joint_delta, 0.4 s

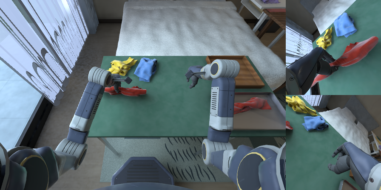R joints 29 25 -22 102 18 -90 -8, 496 -245 933, 0 0 -100, 99 14 0, 15, tips 15 26 125, 15 68 125, 7 44 74, -10 40 66, -21 39 60. L joints 22 24 -39 95 7 -82 15, 501 139 870, -6 0 -100, -100 7 6, 0, tips 16 -35 126, 23 -51 126, 4 -50 125, -13 -48 122, -28 -49 109. Torso joints 600. Base. Head 0 57. Camera 72 0 1452, 56 0 -83, 0 -100 0

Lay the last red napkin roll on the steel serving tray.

R500500500500500500500501t500500500i500500500m500501500r500500500l500500500 L497506502501503490504500t502472489i497513495m500505498r500501500l500500500 B500500500
